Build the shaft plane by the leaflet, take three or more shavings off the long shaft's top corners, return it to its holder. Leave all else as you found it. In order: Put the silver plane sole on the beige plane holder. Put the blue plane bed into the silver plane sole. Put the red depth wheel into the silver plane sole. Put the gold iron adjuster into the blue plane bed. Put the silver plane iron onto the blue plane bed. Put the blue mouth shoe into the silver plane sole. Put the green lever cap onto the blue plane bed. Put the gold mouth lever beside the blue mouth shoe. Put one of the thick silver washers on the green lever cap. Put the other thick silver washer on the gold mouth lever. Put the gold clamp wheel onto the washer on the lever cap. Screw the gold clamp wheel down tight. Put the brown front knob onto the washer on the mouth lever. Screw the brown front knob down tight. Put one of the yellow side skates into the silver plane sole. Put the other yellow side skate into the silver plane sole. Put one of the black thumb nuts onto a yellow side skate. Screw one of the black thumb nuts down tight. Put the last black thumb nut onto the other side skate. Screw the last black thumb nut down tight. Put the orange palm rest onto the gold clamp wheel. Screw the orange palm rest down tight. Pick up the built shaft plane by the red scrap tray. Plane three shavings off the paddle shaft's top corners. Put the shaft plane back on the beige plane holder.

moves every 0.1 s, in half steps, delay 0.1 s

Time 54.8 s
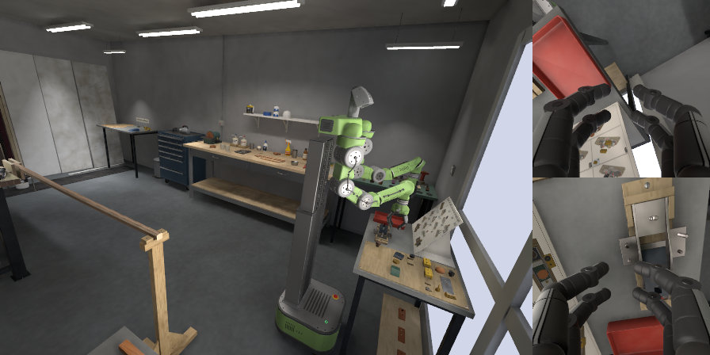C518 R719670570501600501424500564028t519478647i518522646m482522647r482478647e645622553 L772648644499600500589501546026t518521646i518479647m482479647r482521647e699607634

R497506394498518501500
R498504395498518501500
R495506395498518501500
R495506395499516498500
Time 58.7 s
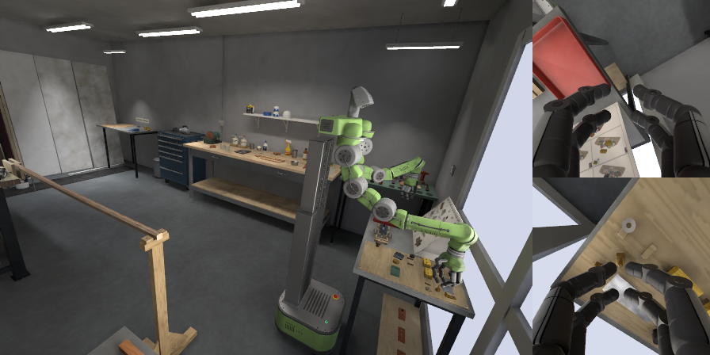C518 R718681464500600500477500597008t519488646i518512645m482510645r482489645e655616510 L772648644500600500589500546026t518521646i518479647m482479647r482521647e699607634

R497506499m500502500
hold
R497498502
hold
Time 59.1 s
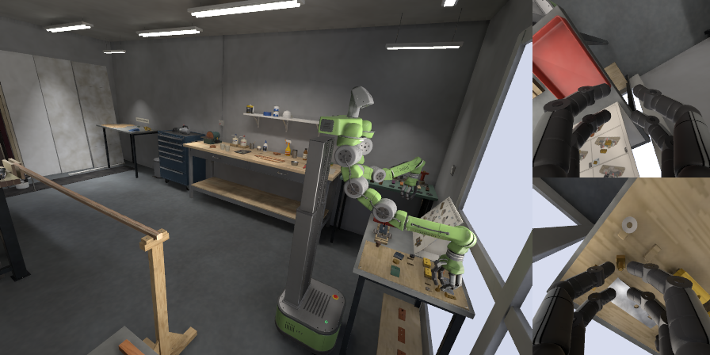C518 R718683464500600500478500598013t519485647i518515647m482514647r482485647e655617510 L772648644500600500589500546026t518521646i518479647m482479647r482521647e699607634

Rt500505500i500495500m500495500r500505500
hold
Rt500505500i500495500r500506500
Rt500505500i500495500m500495500r500506500
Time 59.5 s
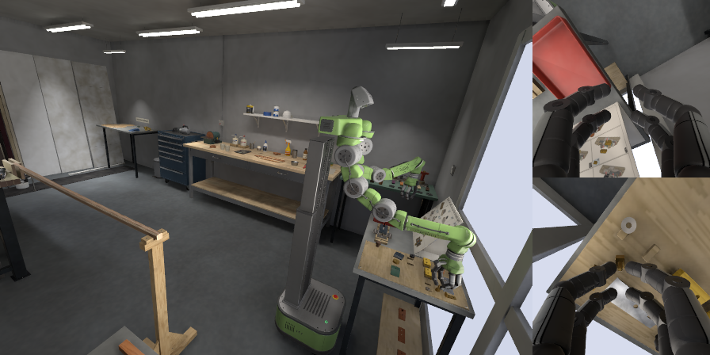C518 R718683464500600500478500598007t519489647i518512647m482512647r482488647e655617510 L772648644500600500589500546026t518521646i518479647m482479647r482521647e699607634

Rt500503500i500495500m500495500r500506500
Rt500500499i500500499m500495500
Rt500504498i500495498m500498499r500503498
Rt500507497i500492496m500494497r500507496
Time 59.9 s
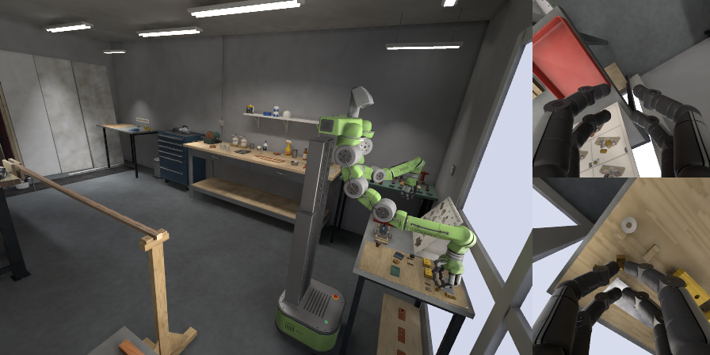C518 R718683464500600500478500598003t519490647i518510648m482507647r482493647e655617510 L772648644500600500589500546026t518521646i518479647m482479647r482521647e699607634

R497490499
R497474499
R498462513501498502500t500505498
R500456539500494504500
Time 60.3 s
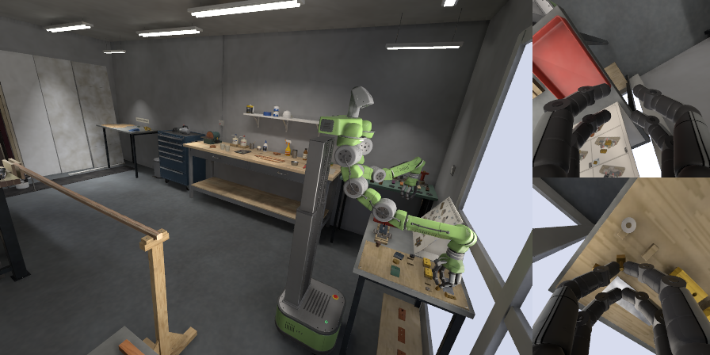C518 R718681464500600500478500598002t519492647i518510647m482507646r482494646e655616510 L772648644500600500589500546026t518521646i518479647m482479647r482521647e699607634

R498462568501488506500
R499476591502484508500
R499488602503482510500
R499494607505482509500
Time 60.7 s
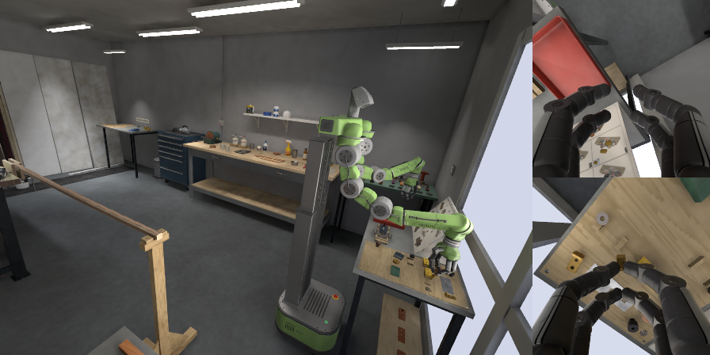C518 R718673477496600500470498595002t519492647i518510647m482507646r482494646e654617517 L772648644500600500589500546026t518521646i518479647m482479647r482521647e699607634

R499494607505482509500
R500494604505482509500
R500492604505482509500
R500492604508482509500
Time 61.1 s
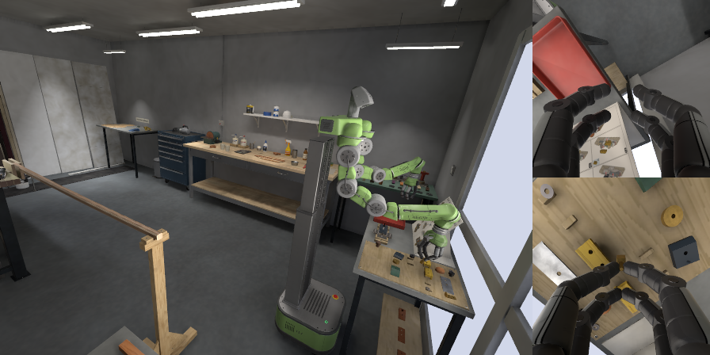C518 R718672500490599502458494590002t519492647i518510647m482507646r482494646e652618527 L772648644499600500589500546026t518521646i518479647m482479647r482521647e699607634

R498492605508482509500
R498494605507482508500
R500494604507482508500
R499492602507482508500
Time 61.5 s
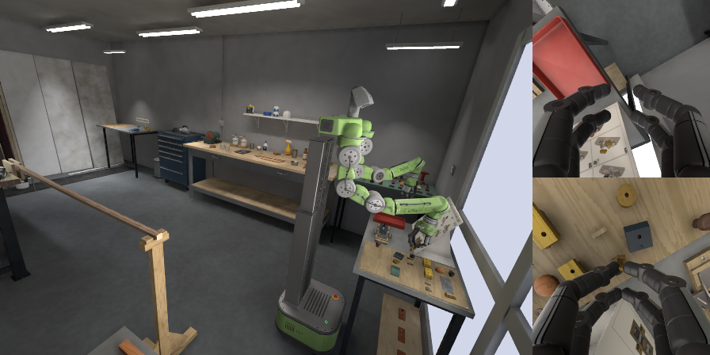C518 R718671524483598504446487583002t519492647i518510647m482507646r482494646e653617535 L772648644499600500589500546026t518521646i518479647m482479647r482521647e699607634

R499490602508482507500
R500492604509482508500
R500492604509482508500
R497492603508482507500
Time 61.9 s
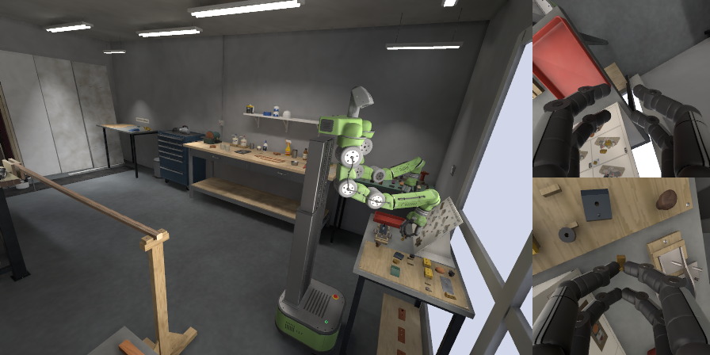C518 R718669547476597506436480574002t519492647i518510647m482507646r482494646e656614543 L772648644500600500589500546026t518521646i518479647m482479647r482521647e699607634

R497492603508484507500
R499492602508484507500
R499492602508484507500
R499492602510482506500
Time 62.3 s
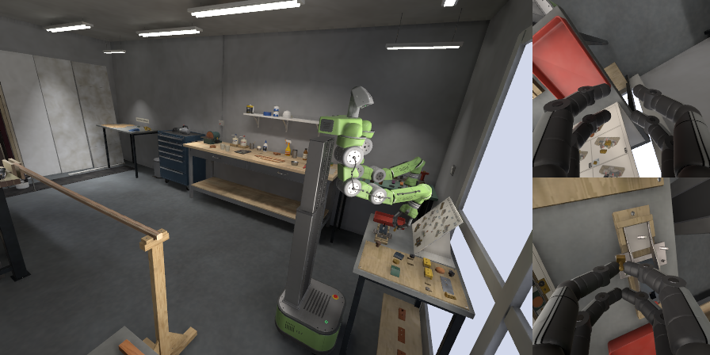C518 R718668570470595508428472564002t519492647i518510647m482507646r482494646e661611552 L772648644500600500589500546026t518521646i518479647m482479647r482521647e699607634

R499496599510484506500
R499504595510486506500
R497518571509490504500
R497536532504494500500
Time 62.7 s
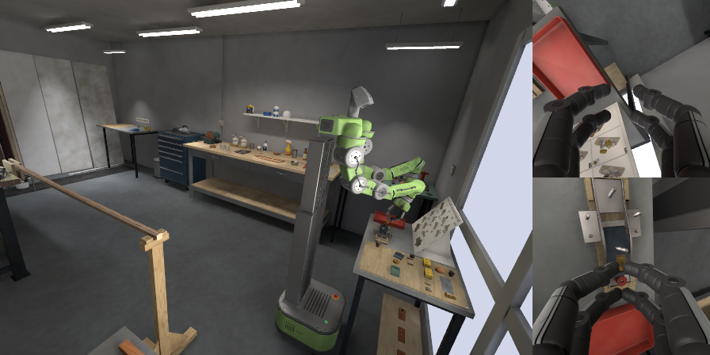C518 R718668592463593509423464552002t519492647i518510647m482507646r482494646e668609562 L773648644500600500589500546026t518521646i518479647m482479647r482521647e699607634

R498536504
R496518498
hold
hold
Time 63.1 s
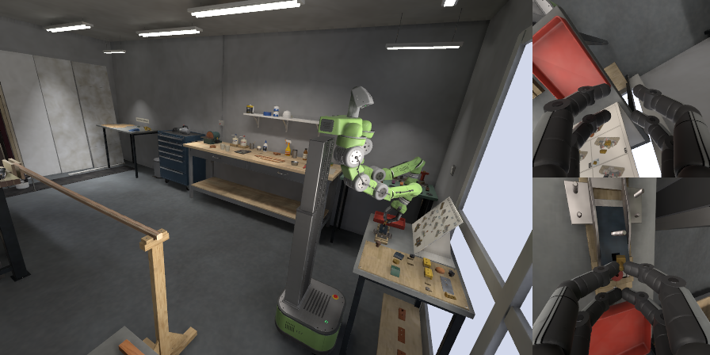C518 R718674597463592510421463549002t519492647i518510647m482507646r482494646e669611564 L773648644500600500589500546026t518521646i518479647m482479647r482521647e699607634

hold
hold
hold
R498498497
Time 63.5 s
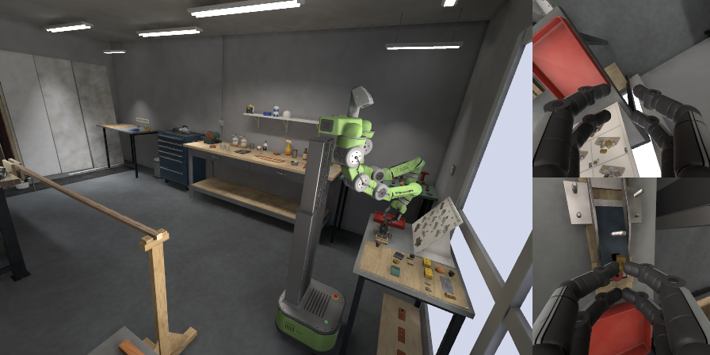C518 R718674597463592510421463550002t519492647i518510647m482507646r482494646e669611564 L772648644500600500589500546026t518521646i518479647m482479647r482521647e699607634

hold
hold
hold
hold
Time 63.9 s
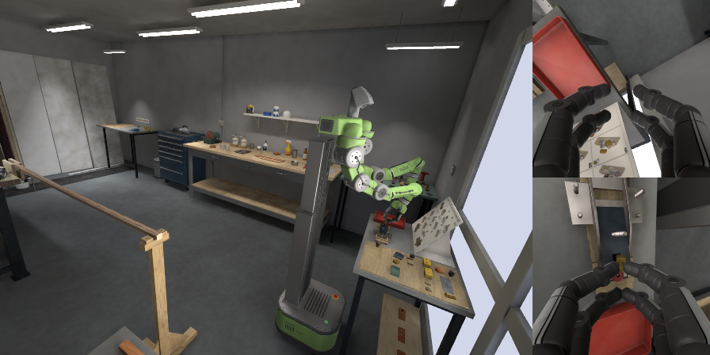C518 R718674597463592510421463550002t519492647i518510647m482507646r482494646e669611564 L772648644500600500589500546026t518521646i518479647m482479647r482521647e699607634

R496502498502500503500
R498508497504500507500
R498510497
R499506498
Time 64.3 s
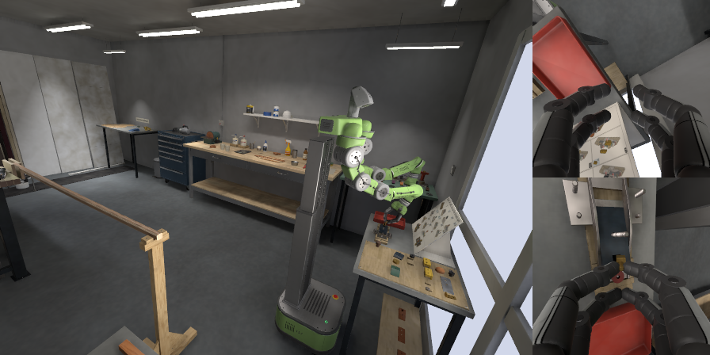C518 R718675596460591512423460549002t519492647i518510647m482507646r482494646e670610564 L772648644500600500589500546026t518521646i518479647m482479647r482521647e699607634

hold
R498498501
R498498501
R500498500
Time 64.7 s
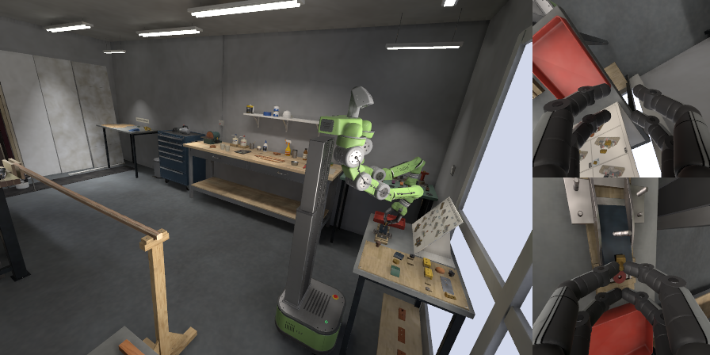C518 R719676597460591512423460549002t519492647i518510647m482507646r482494646e671610564 L772648644500600500589500546026t518521646i518479647m482479647r482521647e699607634

hold
R499498498499500498500
R496498500498498492500
R491498501496498484500
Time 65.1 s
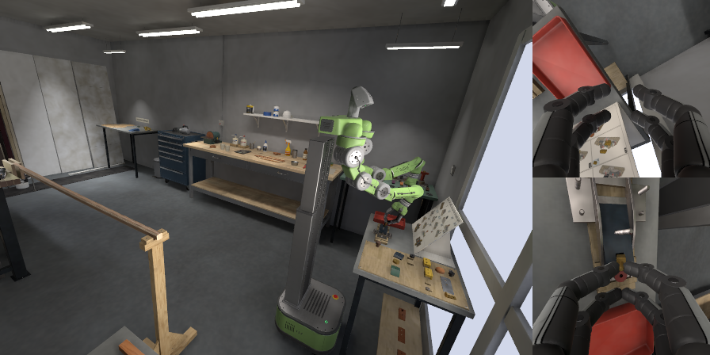C518 R719676597461591511422461549002t519492647i518510647m482507646r482494646e671610564 L773648644499600500589501546026t518521646i518479647m482479647r482521647e699607634

R487496501494498478500
R485496502494498473500
R485498502495498475500
R487498501495500480500
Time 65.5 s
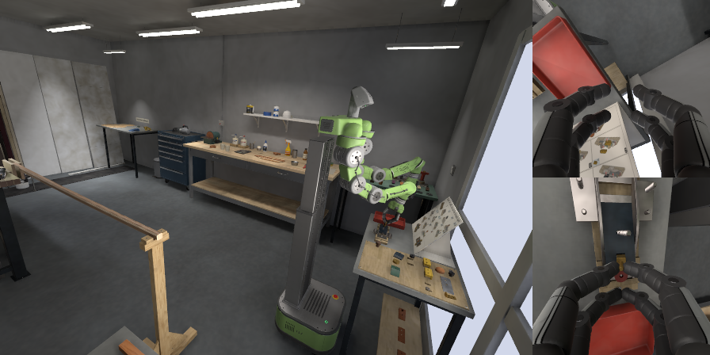C518 R718676597477597507416477549002t519492647i518510647m482507646r482494646e662617563 L772648644499600500589501546026t518521646i518479647m482479647r482521647e699607634

R491500501497500483500
R493504500499500487500
hold
R497500499501500497500
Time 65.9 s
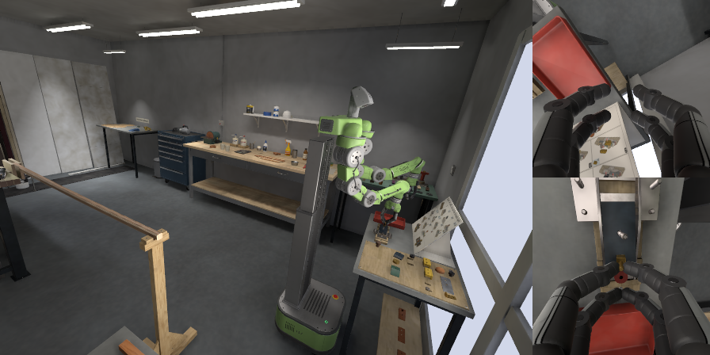C518 R716677597489599505414488549002t519492647i518510647m482507646r482494646e654622562 L773648644499600500589501546026t518521646i518479647m482479647r482521647e699607634

hold
hold
R496500500498500497500
R493502500496500493500
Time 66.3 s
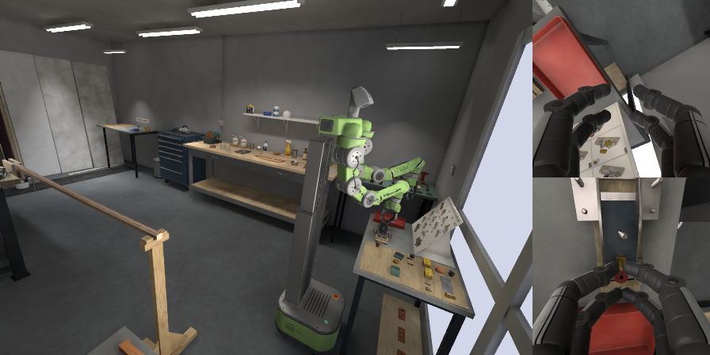C518 R717677597490599505414489549002t519492647i518510647m482507646r482494646e653623562 L773648644500600500589500546026t518521646i518479647m482479647r482521647e699607634

R491502501495500491500
R494504501495500491500
R494510501
R496512500498500497500
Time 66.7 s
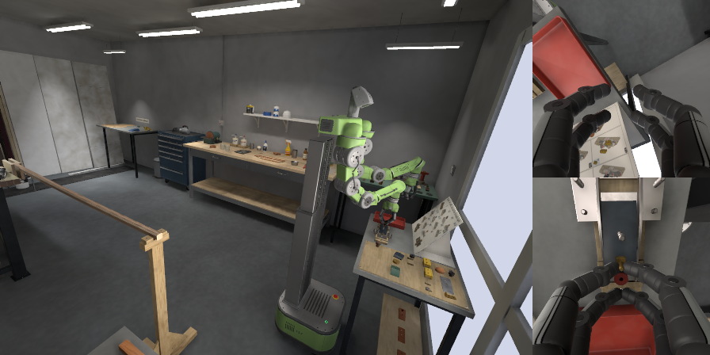C518 R716678597496600502413495549002t519492647i518510647m482507646r482494646e650625562 L772648644500600500589500546026t518521646i518479647m482479647r482521647e699607634

R497508499
hold
hold
hold
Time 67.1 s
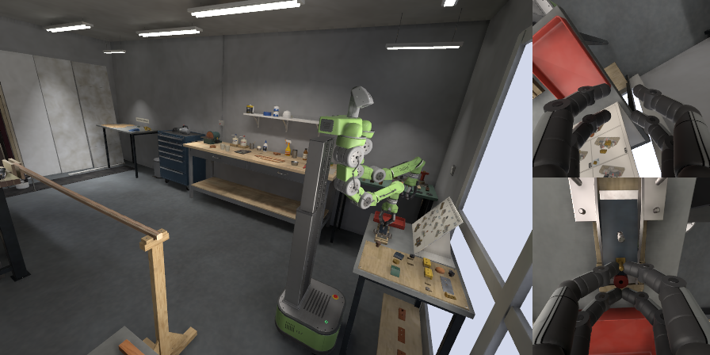C518 R716680597497600501413497549002t519492647i518510647m482507646r482494646e649626562 L773648644499600500589501546026t518521646i518479647m482479647r482521647e699607634

Rt500502499i500496498m500498499r500503499
Rt500501500i500499500m500499500r500501500
Rt500499500i500501500m500501500r500499500
Rt500498500i500502500m500502500r500498500
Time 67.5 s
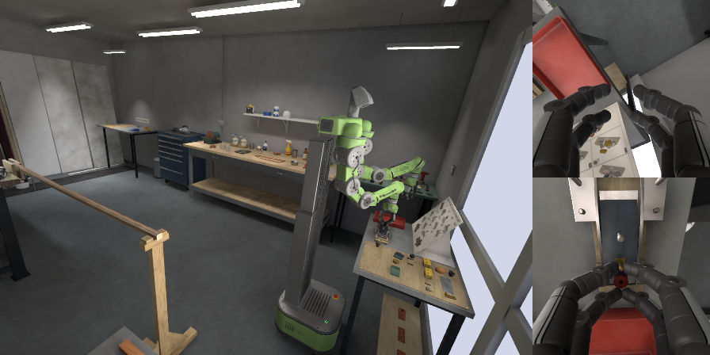C518 R716679597497600501413497549003t519491647i518510647m482507647r482494647e649626562 L772648644500600500589500546026t518521646i518479647m482479647r482521647e699607634

Rt500498500i500502500m500502500r500497500
Rt500497500i500503500m500503500r500497500
Rt500497500i500503500m500505500r500494500
hold
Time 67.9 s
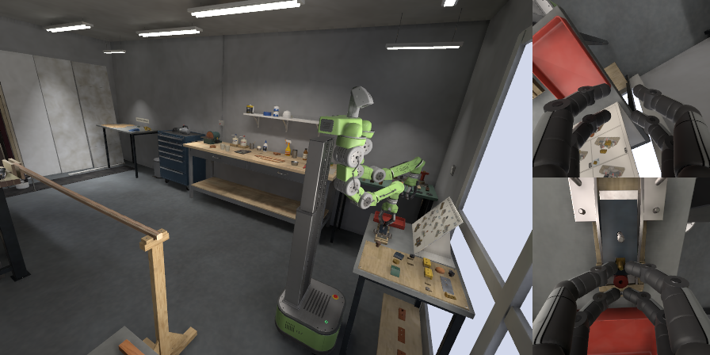C518 R716679597497600501413497549009t519488647i518513647m482510647r482491647e649626562 L772648644500600500589500546026t518521646i518479647m482479647r482521647e699607634

hold
hold
Rm500501500
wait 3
R497486499
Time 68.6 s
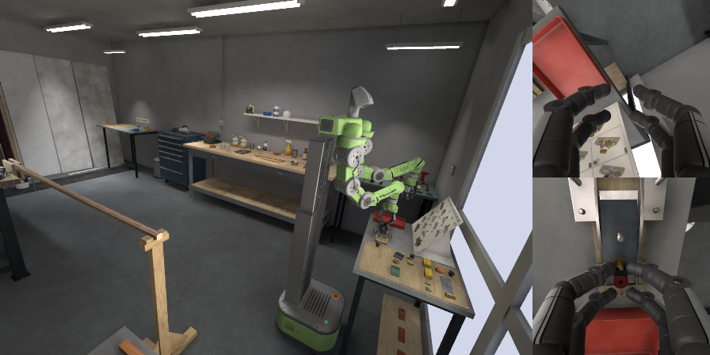C518 R716679597497600501413497549012t519487647i518514647m482514647r482486647e649626562 L772648644500600500589500546026t518521646i518479647m482479647r482521647e699607634

R497462499
R497448499
R496448498
R495462499
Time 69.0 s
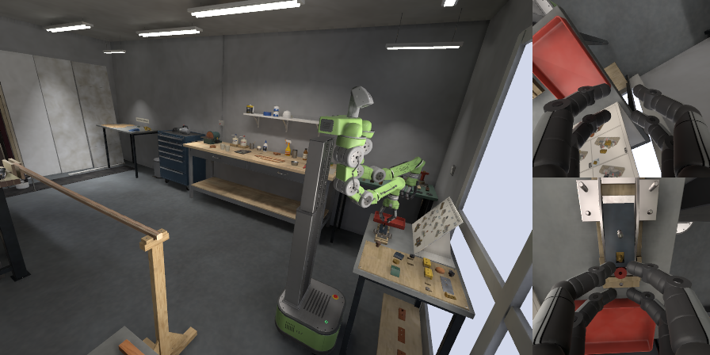C518 R716671597497600501413497549012t519487647i518514647m482514647r482486647e649624562 L772648644499600500589500546026t518521646i518479647m482479647r482521647e699607634

R497482499
hold
hold
R497498499t500496501i500503501m500503501r500497501
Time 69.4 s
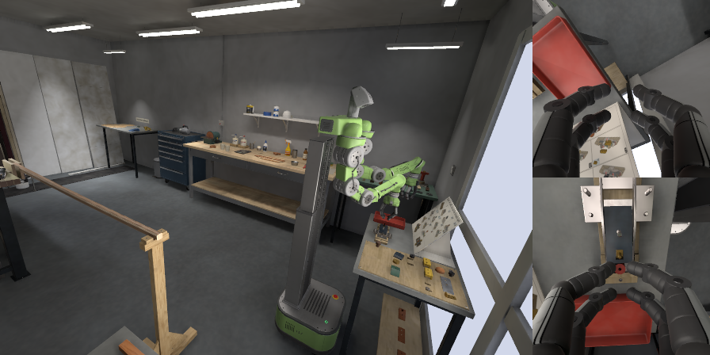C518 R716668597497600501413497550012t519487647i518514647m482514647r482486647e650622563 L772648644500600500589500546026t518521646i518479647m482479647r482521647e699607634

Rt500482504i500517504m500517504r500482504
Rt500463505i500538505m500539505r500461505
R497498499t500452500i500551499m500552500r500448500
Rt500459496i500544495m500545496r500455496
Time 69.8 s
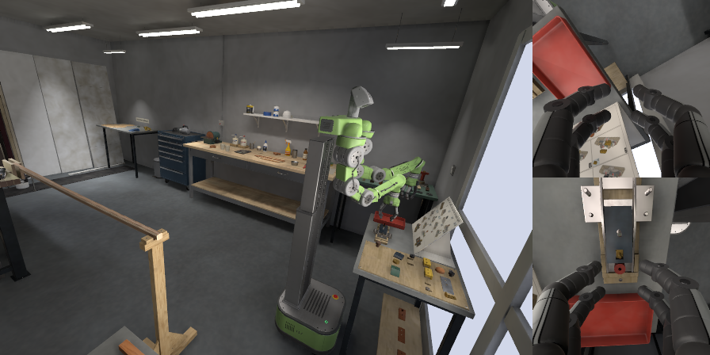C518 R716668597497600501413497549061t519461652i518538652m482538652r482462652e650622563 L772648644500600500589500546026t518521646i518479647m482479647r482521647e699607634

Rt500474494i500527494
hold
hold
Rt500498500r500499499
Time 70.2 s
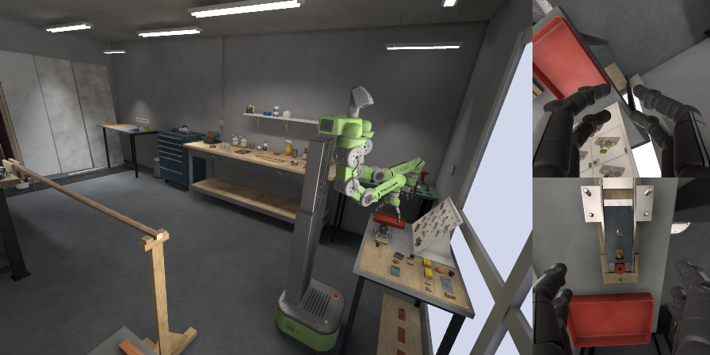C518 R716668597497600501413496550126t519427647i518573647m482573647r482426647e650622563 L772648644500600500589500546026t518521646i518479647m482479647r482521647e699607634

Rt500499500
hold
R494500490t500508500i500495500m500496500r500504500
R486502464t500513500i500490500m500490500r500510500
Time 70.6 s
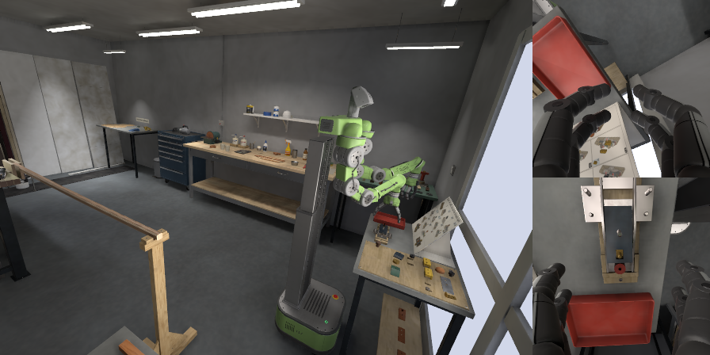C518 R716668597497600501413497549126t519426646i518573647m482574647r482426646e650622563 L772648644500600500589500546026t518521646i518479647m482479647r482521647e699607634

R475504436499500498500t500512500i500488500m500489500r500512500
R466508413t500509500i500489500m500490500r500511500
R463510399t500506500i500489500m500490499r500511500
R463510395t500505500i500489500m500490500r500511500
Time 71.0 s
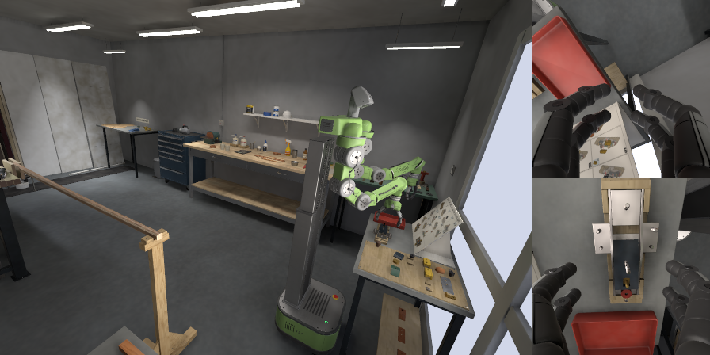C518 R710669582498600501413497549103t519441647i518560647m482561647r482440647e643625556 L773648644499600500589501546026t518521646i518479647m482479647r482521647e699607634

R464508396t500504500i500489500m500490500r500511500
R465510398t500506500i500489499m500489500r500511500
R468510396497500499500t500507500i500489494m500489498r500511495
R478510393t500508500i500488490m500489494r500512491
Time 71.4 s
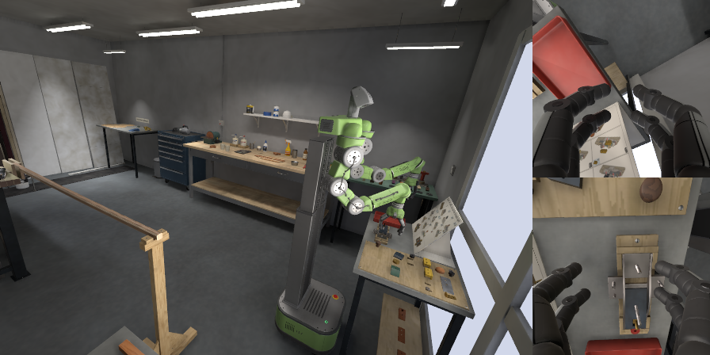C518 R703671559498600501413497549083t519447647i518546646m482548647r482453647e632628547 L772648644499600500589501546026t518521646i518479647m482479647r482521647e699607634

R489510391t500508499i500489486m500488487r500512485
R504510390t500508495i500496493m500490486r500504493
R519512392t500509492i500497494m500497493r500504493
R534512398497500499500t500509489m500498495
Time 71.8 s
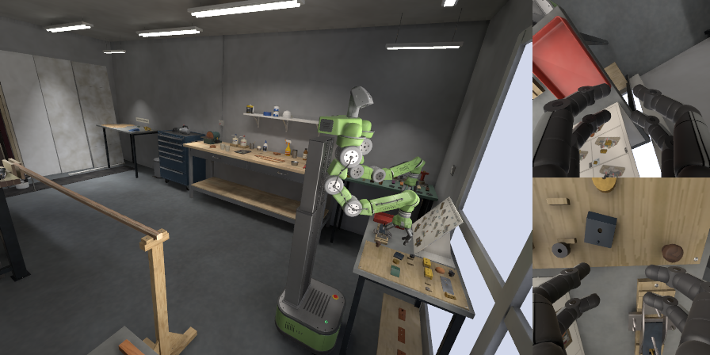C518 R702674536498600501413498550060t519458644i518534634m482533634r482466634e628628542 L772648644500600500589500546026t518521646i518479647m482479647r482521647e699607634

R546510402t500505493m500499498
R554508405t500503495m500499498
R560508408t500503496
R561508410498500497500t500503499i500497499m500498499r500502499
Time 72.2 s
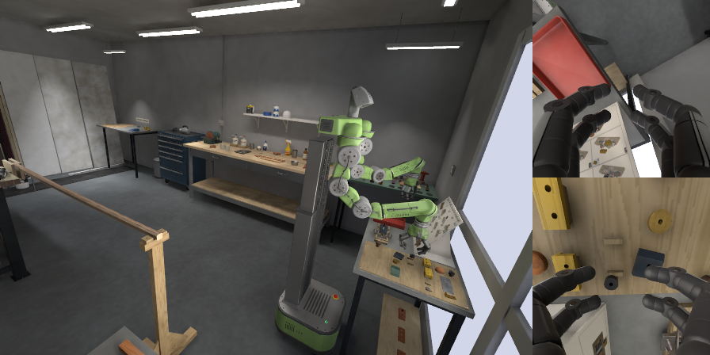C518 R713676514498600501413498550052t518465635i518533631m482532631r482468631e639627536 L773648644500600500589500546026t518521646i518479647m482479647r482521647e699607634

R560508408t500499502i500500499m500500501r500499500
R560508408498502497500t500501499m500500501r500499500
R561506410t500501498i500501501
R561506410t500502497i500501501
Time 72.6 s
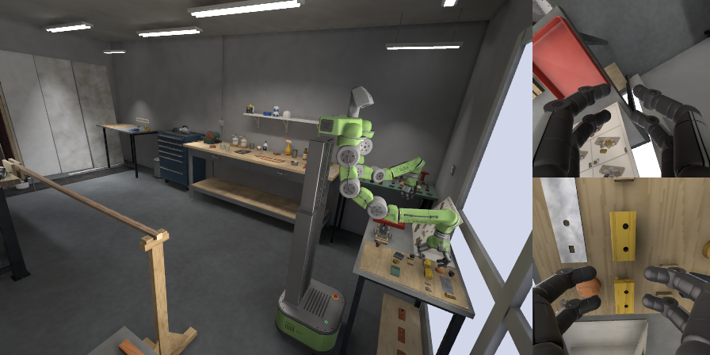C518 R727679495499600501413498550049t519467634i518532631m482532632r482468631e654621525 L772648644500600500589500546026t518521646i518479647m482479647r482521647e699607634

R552514422m500500499
R530530453498500497500t500500499
R512536481
R502520496
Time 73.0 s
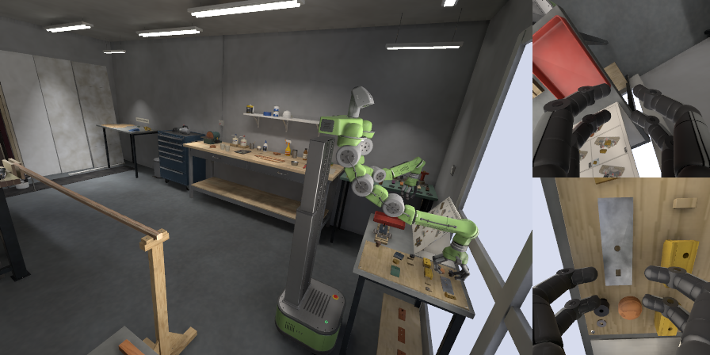C518 R736684481499600501414499550049t518468632i518533632m482532631r482467631e667611515 L773648644500600500589500546026t518521646i518479647m482479647r482521647e699607634

hold
R497498502
hold
hold
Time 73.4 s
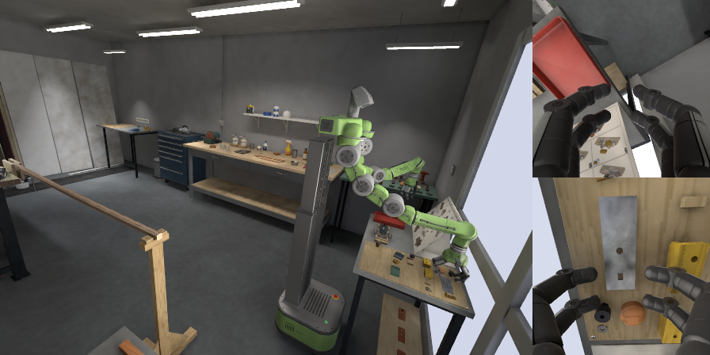C518 R736686481500600500414500550049t518468631i518533632m482532631r482467631e668611515 L772648644500600500589500546026t518521646i518479647m482479647r482521647e699607634

R500516500
R500530500
R498530501
R498522501
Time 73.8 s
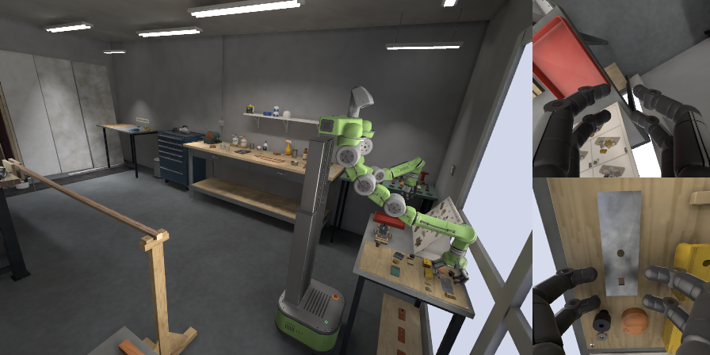C518 R737690481500600500413500550049t518468631i518533632m482532631r482467631e669611514 L773648644500600500589500546026t518521646i518479647m482479647r482521647e699607634

R496512500
hold
hold
hold
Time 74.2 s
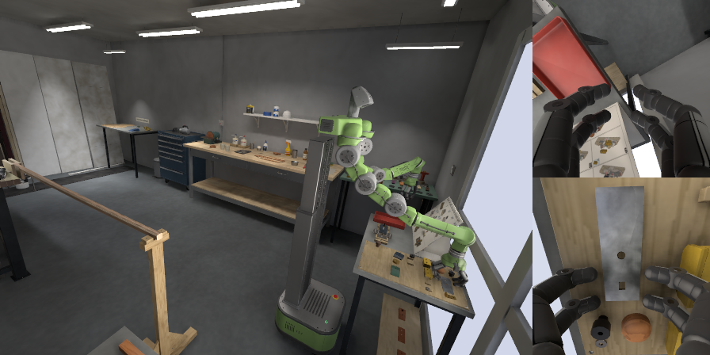C518 R737692481500600500414500550049t518468631i518533631m482532631r482467631e669610514 L772648644500600500589500546026t518521646i518479647m482479647r482521647e699607634

Rt500502500i500497500m500497500r500503500
Rt500508500i500491500m500492500r500509500
Rt500511500i500488500m500489500r500512500
Rt500507499i500493500m500495500r500507500
R496502500t500499499i500498500m500498500r500505500
Rt500501498i500495498m500496498r500503498
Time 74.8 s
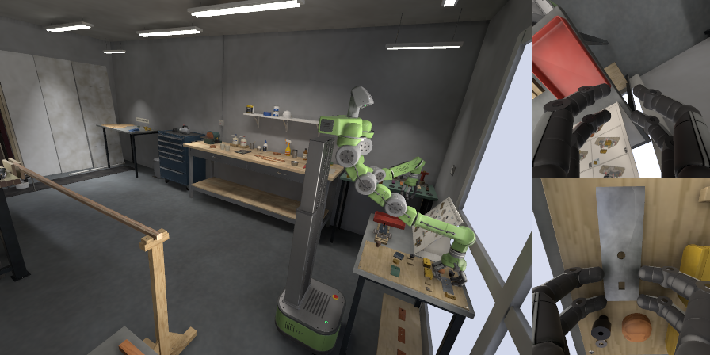C518 R737692481500600500414500550035t518475632i518526632m482526631r482475631e669610514 L772648644500600500589500546026t518521646i518479647m482479647r482521647e699607634

Rt500502498i500493497m500494497r500505497
R496494500
R496482500i500495498m500495498
R496456500t500503499i500494498m500494498r500507498
R491440508t500504499m500493498
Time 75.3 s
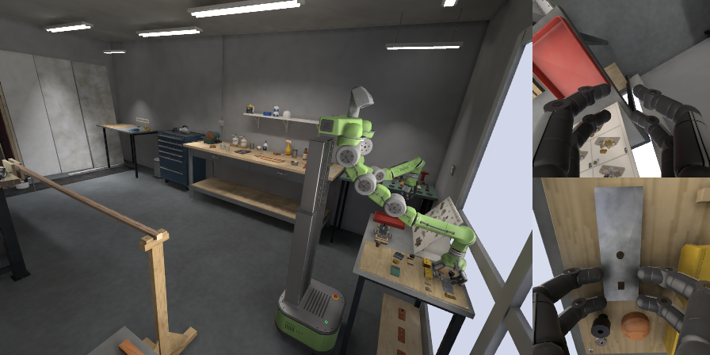C518 R737691481500600500413500550035t518474630i518525631m482525630r482475630e669611514 L773648644499600500589500546026t518521646i518479647m482479647r482521647e699607634

R471446537502500499500t500505498i500492497r500508497
R449462568503500498500m500492497r500509497
R438478584505500497500t500506497i500491496m500491496r500510496
R435486588506500499500i500490496m500490496r500511496
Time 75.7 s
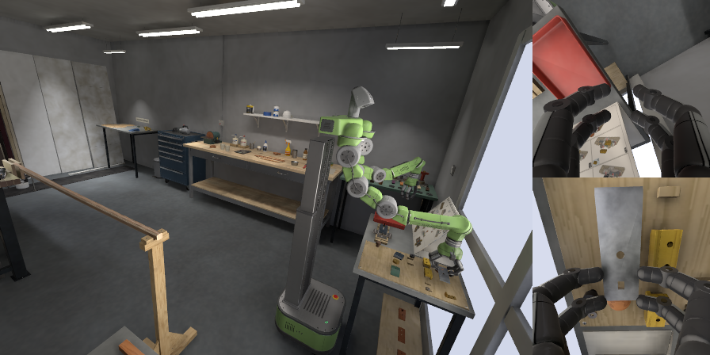C518 R731680488501600501414501550034t518474631i518525631m482525630r482475631e660618520 L773648644499600500589501546026t518521646i518479647m482479647r482521647e699607634

R435492588506500499500t500507497
R436494590506500499500
R436494590
R437494587504500500500
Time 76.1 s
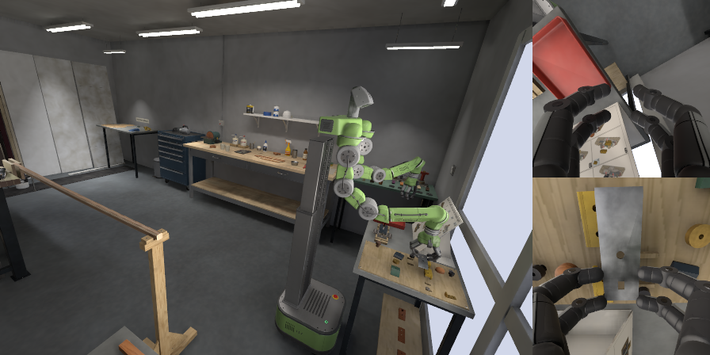C518 R718678508504600504414501550034t518475631i518525631m482525630r482475631e643627531 L772648644499600500589501546026t518521646i518479647m482479647r482521647e699607634

R439494590506500499500
R444494595506500499500
R455492599506498499500
R466492602509498499500
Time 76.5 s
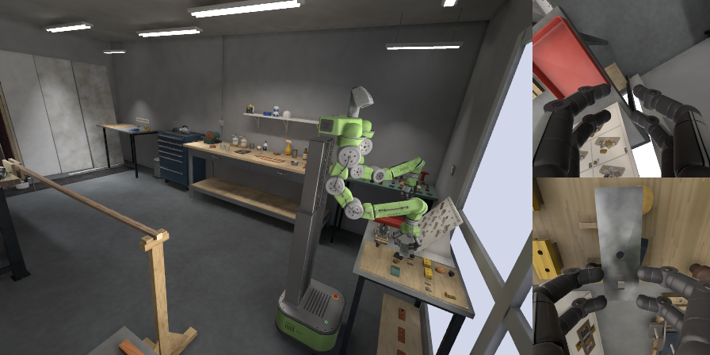C518 R705676528506600507414501551034t518475631i518525631m482525630r482475631e628631539 L772648644499600500589501546026t518521646i518479647m482479647r482521647e699607634

R482492605508500498500
R496494606506500499500
R511494607506500499500
R522492607506500499500
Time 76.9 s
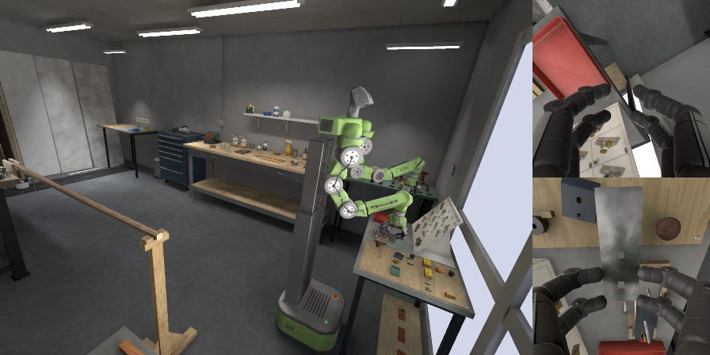C518 R701675551507599511413501550034t518475631i518525631m482525630r482475631e622632543 L772648644499600500589500546026t518521646i518479647m482479647r482521647e699607634

R527492604505500497500
R529492603507500496500
R530492605507500496500
R530492600505500497500
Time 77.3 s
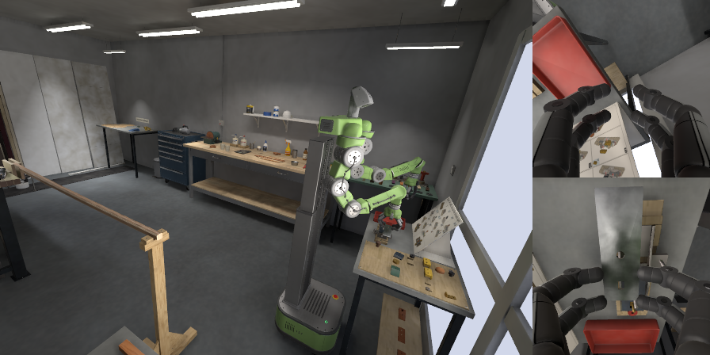C518 R707673574509599515414500550034t518475631i518525631m482525630r482475631e629632547 L773648644500600500589500546026t518521646i518479647m482479647r482521647e699607634

R523492584505500497500
R517492562
R507496533503500498500
hold
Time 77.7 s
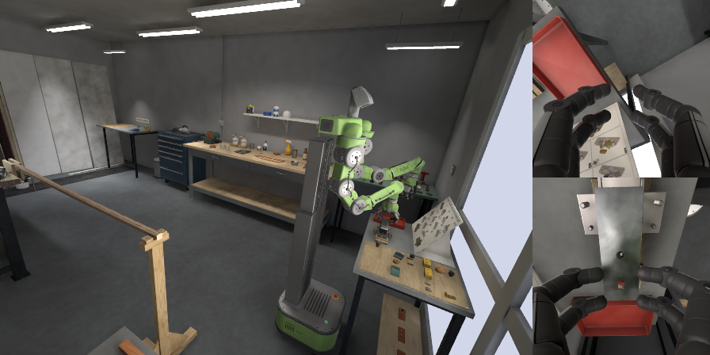C518 R713672592510598517414500550034t518475631i518525631m482525630r482475631e637631554 L773648644500600500589500546026t518521646i518479647m482479647r482521647e699607634

hold
hold
R497506499500498500500
R497514499
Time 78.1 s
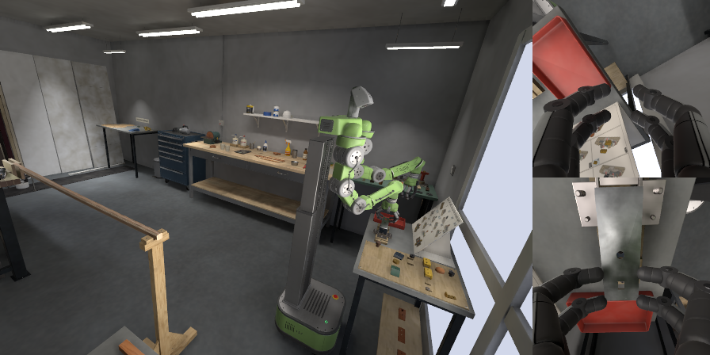C518 R713672593511598518414500550034t518475631i518525631m482525630r482475631e637631554 L772648644500600500589500546026t518521646i518479647m482479647r482521647e699607634

R497518499498498501500
R497520499
R497524499
R497530499
